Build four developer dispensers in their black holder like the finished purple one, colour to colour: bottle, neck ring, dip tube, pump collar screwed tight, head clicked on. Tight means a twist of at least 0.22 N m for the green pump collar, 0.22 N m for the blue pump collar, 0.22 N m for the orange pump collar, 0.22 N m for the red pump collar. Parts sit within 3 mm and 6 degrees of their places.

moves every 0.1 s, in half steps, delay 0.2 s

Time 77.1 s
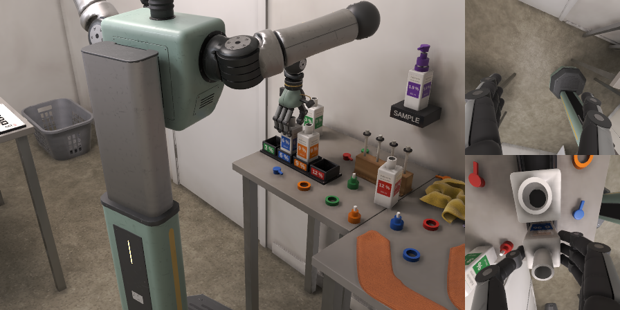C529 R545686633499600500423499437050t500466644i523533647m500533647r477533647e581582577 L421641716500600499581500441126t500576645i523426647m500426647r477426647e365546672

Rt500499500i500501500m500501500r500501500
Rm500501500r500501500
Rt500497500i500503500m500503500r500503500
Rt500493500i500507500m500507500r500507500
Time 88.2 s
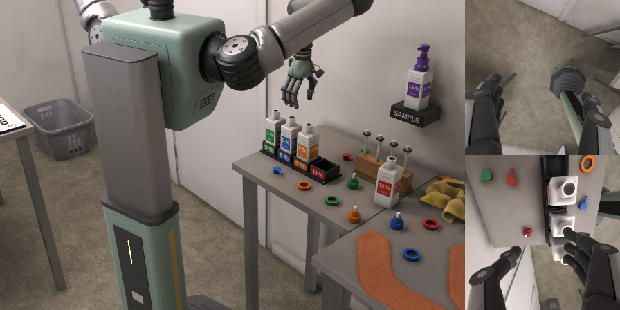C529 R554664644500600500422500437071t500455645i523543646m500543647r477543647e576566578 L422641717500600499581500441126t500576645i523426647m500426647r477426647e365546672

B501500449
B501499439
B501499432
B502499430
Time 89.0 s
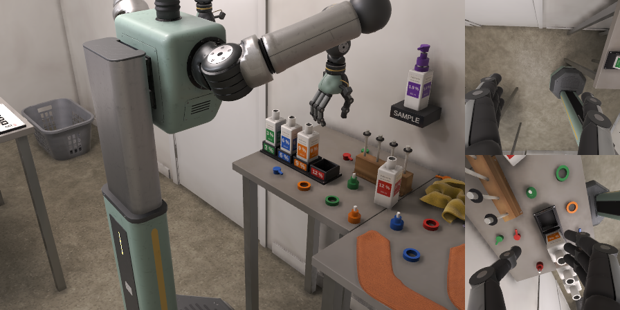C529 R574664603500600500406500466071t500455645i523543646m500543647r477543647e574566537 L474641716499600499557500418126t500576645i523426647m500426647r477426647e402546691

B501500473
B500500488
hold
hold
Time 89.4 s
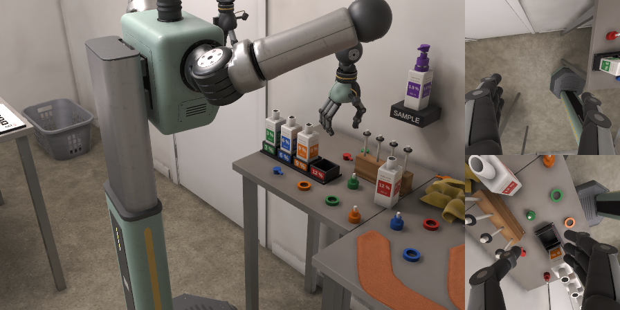C529 R578664588500600500403500477071t500455645i523543646m500543647r477543647e569566520 L491641711499600500547500412126t500576645i523426647m500426647r477426647e420546695

hold
hold
hold
R509500490500496500500
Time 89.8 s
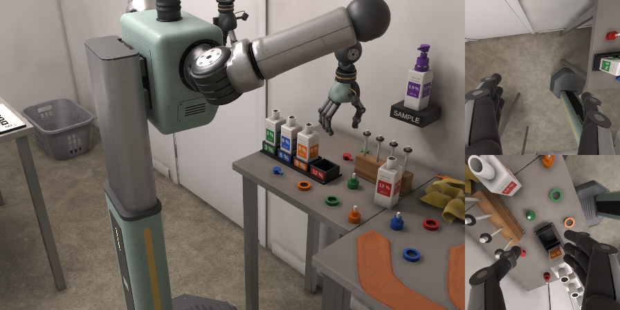C529 R578664589500600500403500477071t500455645i523543646m500543647r477543647e569566519 L490641712499600499547500412126t500576645i523426647m500426647r477426647e420546695

R518502480500490500500
R534506466500480500500
R549510453502472499500
R562512444502464499500
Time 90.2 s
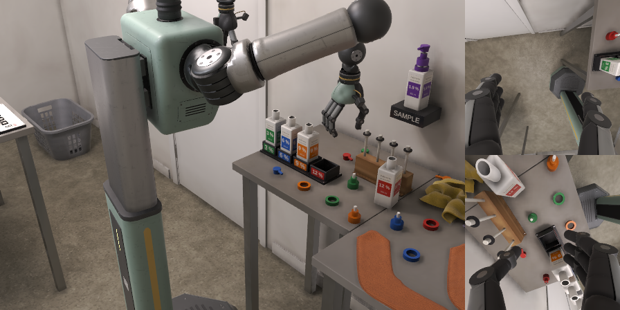C529 R581664586500600500404500471071t500455645i523543646m500543647r477543647e569566518 L490641712499600499547500412126t500576645i523426647m500426647r477426647e420546695

R570512437499462498500
R571512434499460498500e496500474
R566512438500462500500e498504479
R564512443500464500500e502518478
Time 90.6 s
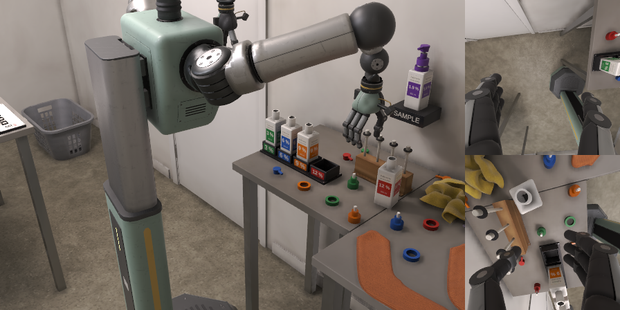C529 R595667574500600500415500447071t500455645i523543646m500543647r477543647e569568510 L490641711499600499547500412126t500576645i523426647m500426647r477426647e420546695

R556510451499468498500e504524483
R541506461499476498500e503514490
R523504476499484498500
R509502490
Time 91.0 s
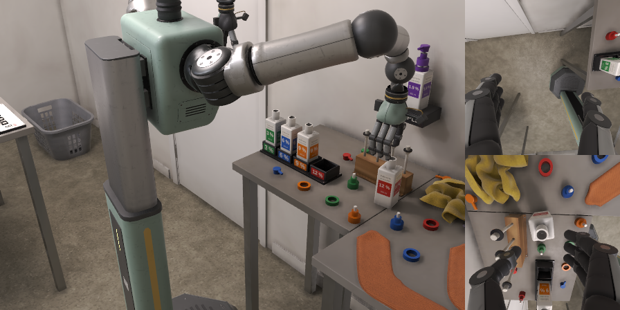C529 R608670562500600500432500427071t500455645i523543646m500543647r477543647e569571505 L490641711499600499547500412126t500576645i523426647m500426647r477426647e420547695

hold
R497498499
hold
hold
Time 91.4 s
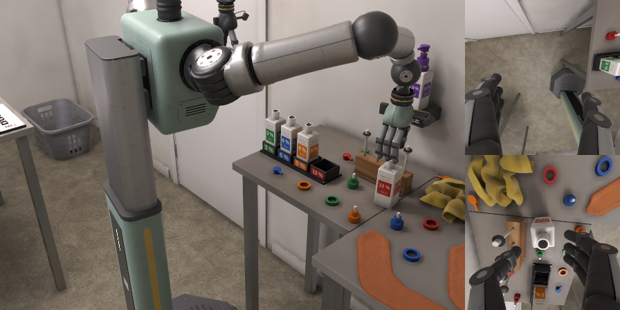C529 R610670560500600500435500424071t500455645i523543646m500543647r477543647e569571504 L490641711499600499547500412126t500576645i523426647m500426647r477426647e420546695

R497508499
R496520500
R496538501502502499500e510532503
R496552501e512544504
R496556500500502500500e511540506
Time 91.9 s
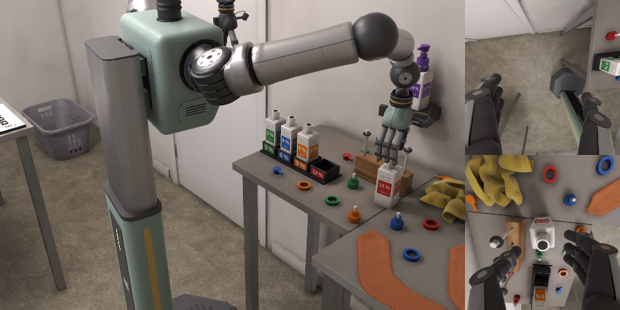C529 R610673560500600500435500424071t500455645i523543646m500543647r477543647e570572504 L490641711499600499547500412126t500576645i523426647m500426647r477426647e420546695

R497550499t500502500i500498500m500498500r500498500
R497534499t500506500i500495500m500495500r500495500
R497522499t500509500i500491500m500491500r500491500
R497508499t500511500i500489500m500489500r500489500e503516503
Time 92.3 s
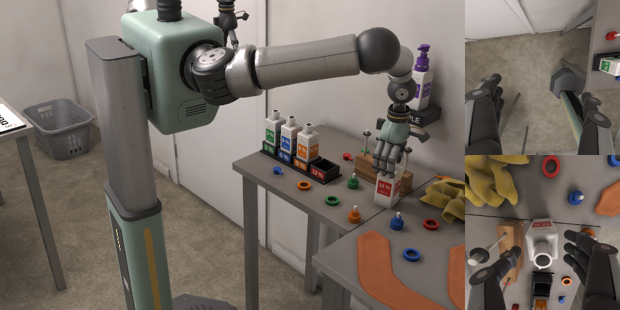C529 R610684561500600500434500425070t500455645i523543646m500543647r477543647e572580505 L490641711499600500547500412126t500576645i523426647m500426647r477426647e420546695

Rt500503500i500499500m500499500r500499500
Rt500510499i500495500m500495500r500495500
Rt500499500i500498500m500498500r500499500
Rt500503500i500498500m500498500
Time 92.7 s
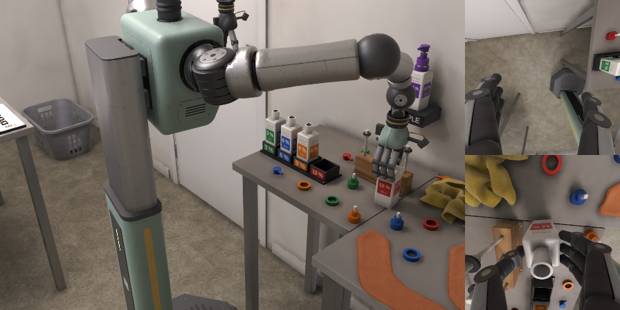C529 R609687561500600500434500425053t500463645i523535647m500535647r477534647e572583505 L490641711499600499547500412126t500576645i523426647m500426647r477426647e420546695

Rt500510498i500495499m500495499r500494499
Rt500520495i500491498m500491498r500491498
Rt500522494i500489498m500489498r500489498
R499490498t500522494i500488498m500488498r500488498
R499480498e500500500
R497466499
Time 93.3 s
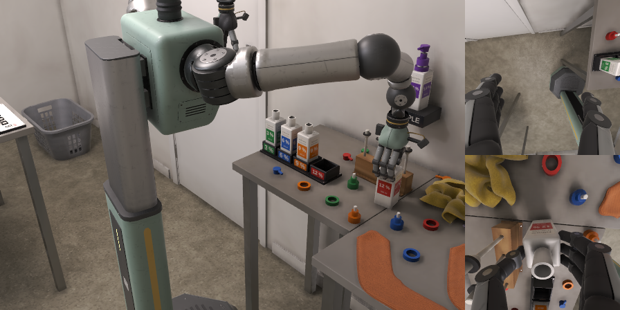C529 R609687561500600500434500425050t500466644i523534646m500534646r477534646e572583505 L490641711499600499547500412126t500576645i523426647m500426647r477426647e420546695

R497456499m500488498r500488498
R497458499
R497472499
R499486498
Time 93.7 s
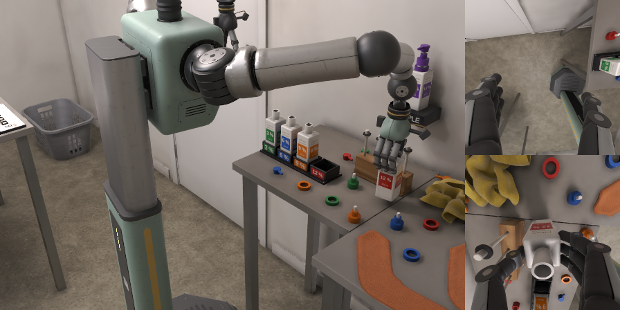C529 R610680561501600500434501425050t500466644i523533646m500533646r477533646e571581503 L490641711499600499547500412126t500576645i523426647m500426647r477426647e420546695

hold
hold
hold
R490494506500502500500
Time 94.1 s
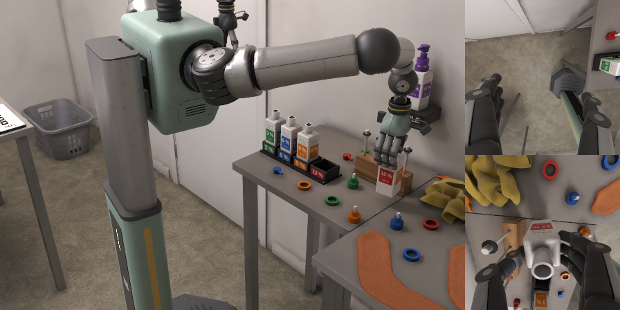C529 R610677561500600500434500425050t500466644i523533646m500533646r477533646e571579503 L490641711499600499547500412126t500576645i523426647m500426647r477426647e420546695

R479486517
R462476536500504500500
R447470552500506500500
R435470564500508500500
